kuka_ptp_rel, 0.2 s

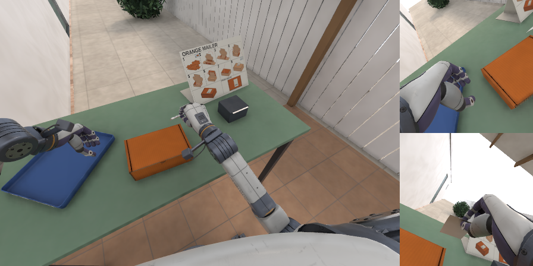R joints 5 10 -22 120 -5 -31 21, 574 -54 983, 74 33 -59, 59 12 80, 0, tips 15 42 123, 16 54 124, 6 44 67, -10 42 59, -21 40 54. L joints 61 72 -68 120 60 -56 57, 515 264 953, -3 -25 -97, -100 0 3, 31, tips 15 -23 124, 21 -70 125, 4 -70 125, -13 -71 121, -27 -73 109. Torso joints 703. Base. Head -13 50. Camera 125 -17 1410, 62 -15 -77, -23 -97 0

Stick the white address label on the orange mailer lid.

R: PTP_REL {A1 -2.90, A2 -7.60, A3 -2.63, A4 -0.72, A5 -7.69, A6 1.35, A7 -1.53}
L: PTP_REL {A1 -0.02, A2 0.06, A3 0.00, A4 0.02, A5 0.03, A6 0.06, A7 -0.03}
L: GRIP(31.7)
